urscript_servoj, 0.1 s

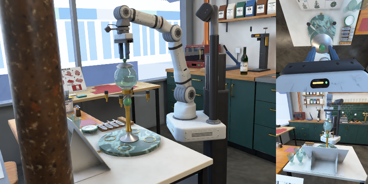R joints -32 9 69 0 101 0, 450 243 483, 1 0 -100, 53 -85 1, 44. Torso joints 399. Base. Camera 496 1560 557, -8 -98 -20, -99 9 -5
servoj([-0.5589, 0.1642, 1.2125, -0.0057, 1.7618, 0.0038])
rq_move(154)
set_torso([0.399])
set_base([0.000, 0.000, 0.0000])

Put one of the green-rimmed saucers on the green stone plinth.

servoj([-0.5240, 0.1812, 1.1138, -0.0060, 1.8065, 0.0354])
set_base([0.000, 0.000, -0.0001])
